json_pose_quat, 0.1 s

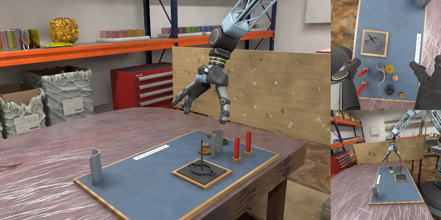R 759 103 204, 4 39 -92, 100 -6 2, 136, tips 0 -82 176, 30 124 157, 0 78 178, -30 124 157. Base. Camera 200 962 523, 63 -72 -29, -76 -65 -3
{"arm": {"position": [0.759, 0.103, 0.204], "rotation": [0.129, -0.711, -0.675, -0.151], "gripper": 0.136, "thumb": [0.000, -0.082, 0.176], "index": [0.030, 0.124, 0.157], "middle": [0.000, 0.078, 0.178], "ring": [-0.030, 0.124, 0.157]}, "base": [0.000, 0.000, 0.000]}

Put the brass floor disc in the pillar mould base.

{"arm": {"position": [0.762, 0.097, 0.199], "rotation": [0.122, -0.661, -0.730, -0.123], "gripper": 0.120, "thumb": [0.000, -0.074, 0.176], "middle": [0.000, 0.068, 0.178]}}
